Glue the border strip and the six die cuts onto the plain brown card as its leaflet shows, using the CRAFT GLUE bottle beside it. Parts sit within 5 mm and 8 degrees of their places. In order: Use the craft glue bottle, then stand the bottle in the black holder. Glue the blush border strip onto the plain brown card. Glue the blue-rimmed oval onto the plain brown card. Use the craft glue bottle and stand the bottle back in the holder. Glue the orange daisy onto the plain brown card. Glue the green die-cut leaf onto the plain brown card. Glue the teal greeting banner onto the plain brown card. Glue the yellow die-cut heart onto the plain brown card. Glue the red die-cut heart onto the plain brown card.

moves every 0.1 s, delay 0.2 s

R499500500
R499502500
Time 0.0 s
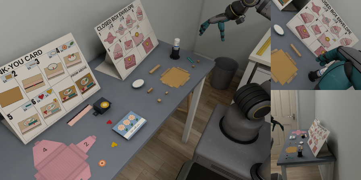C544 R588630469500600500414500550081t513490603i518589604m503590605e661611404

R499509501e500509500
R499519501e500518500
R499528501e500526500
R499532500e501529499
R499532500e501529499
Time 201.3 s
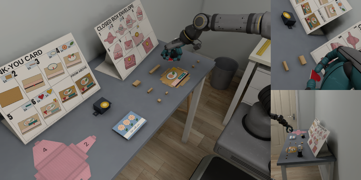C544 R543651451500600500401500516009t515524591i515554591m506538553e628589400

R508511509500468501500
R508513509500468500500
R508515508500468500500e468515517
R508516508500468500500
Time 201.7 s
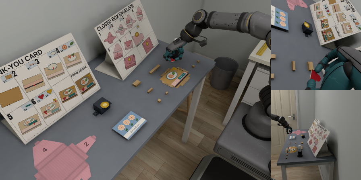C544 R546653454500600500402500480009t515524591i515554591m506538553e619591403

R508517508500468500500
R508520509500468500500
R508524509499468500500
R509531509499468500500
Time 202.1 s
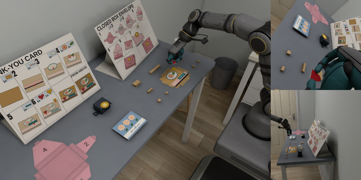C544 R549659457500600501416500446009t515524591i515554591m506538553e609596408

R509537508500469500500
R509543508500469500500
R508546508500469499500
R508546508500469499500
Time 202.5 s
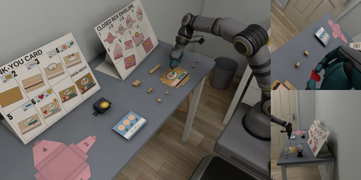C544 R551668460499600500442500419009t515524591i515554591m506538553e602604417

R508544507500470500500
R507537506500475500500e484527513
R505528505500481500500
R503517503500488500500
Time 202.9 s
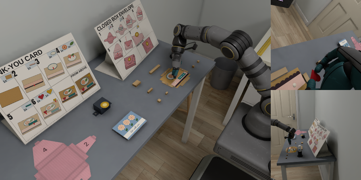C544 R554684462500600500475500403009t515524591i515554591m506538553e595614424

hold
hold
hold
hold
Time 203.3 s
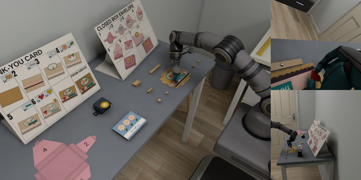C544 R555691464500600500492500400009t515524591i515554591m506538553e592620427

R500504501501499500500
R500508501501498500500
R500510501500497500500
R500509501t500507497i501494498
Rt500502499i500498499
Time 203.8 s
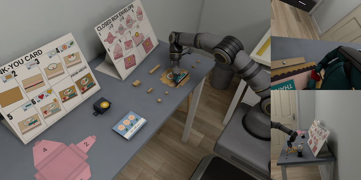C544 R555693464500600500494500400009t515524591i515554591m506538553e592620427

Rt500499500i500501500
R500500500t500498500
Rt500497500i500502500
Rt500497500i500504500m500499503
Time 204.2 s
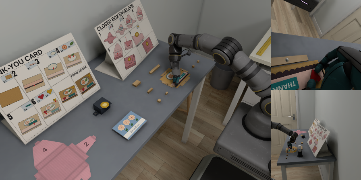C544 R555695464500600500495500400010t515524591i515554591m506538553e591622427

hold
hold
hold
hold
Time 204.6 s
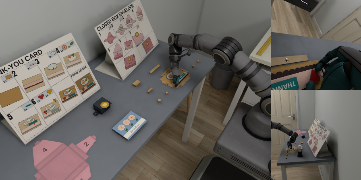C544 R555695464500600500495500400014t515521591i515558591m506537555e591622427

R500499500
R500497500
R500495500t500503500i500498500m500500507
R500495500t500505500i500495500
R501495501
Rt500503500i500495500
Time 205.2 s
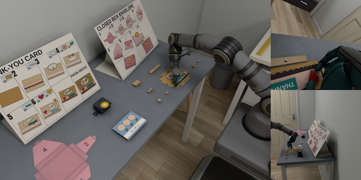C544 R555694464500600500495500400012t515522591i515557591m506536559e591621427

Rt500502500
R500500500
R500502500t500502500
R500504500t500499499i500498499
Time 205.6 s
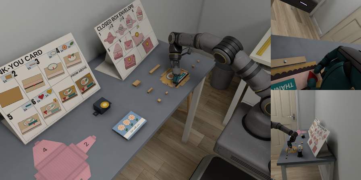C544 R555693464500600500495500400006t515526591i515552591m506537562e591621427

R500505500t500502498i501495498m500500498
R500504500t500499500i500500501m499500500
Rt500502499i500498499m500500499
Rt500501501i500502501m500500501
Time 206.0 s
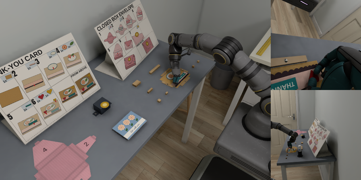C544 R555694464500600500495500400003t515527589i515548590m506537561e591621427

Ri500503501
Rt500500501
Ri499502501
R500494502500502500500t500498500i499504501
R500482506500506500500t500497500
R498471516500515500500t500494501i499507501
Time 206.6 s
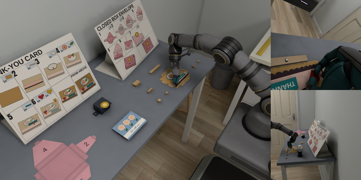C544 R555694464500600500495500400003t515528590i515550591m505537562e591621427

R496464528500528500500t499490501i499509500
R495463539500539500500t498486501i498513499
R494463546500546500500t498485503i498515503
R494465548500548500500t499485508i499517510
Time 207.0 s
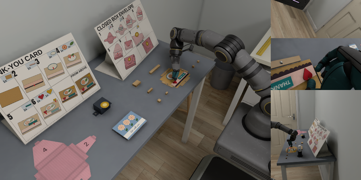C544 R554687468500600500480500402013t515522591i514558592m505537562e594620429

R494468548500548501500t500485512i500517513e512499510
R494473543500544501500t502485509i500512508
R495479535500536501500t501490505
R496486525500525501500t499495501
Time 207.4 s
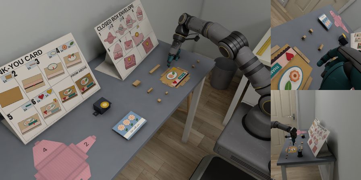C544 R552675483501600500433501426043t513503600i512581603m505537562e599619434

Ri501501500
R500497506501506500500
hold
Ri500501500
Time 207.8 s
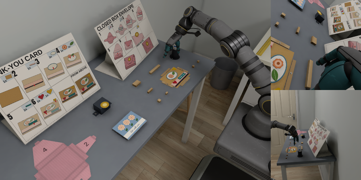C544 R550669493500600499412500453054t513493604i512583606m505537562e600619436

hold
hold
hold
R500501500
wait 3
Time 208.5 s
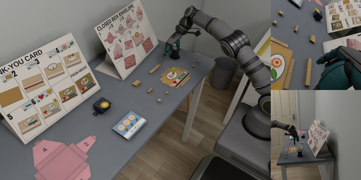C544 R550669493500600500411500454055t512493604i513585605m505537562e600619435

hold
hold
hold
hold
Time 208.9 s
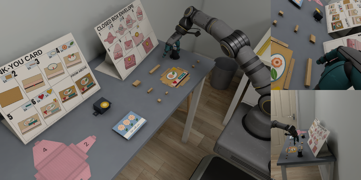C544 R550670493500600500411500454055t512493604i513585605m505537562e600619435

hold
hold
hold
hold
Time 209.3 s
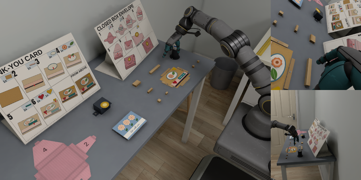C544 R550670493500600500411500454055t512493604i513585605m505537562e600619435

hold
hold
hold
hold
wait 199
done
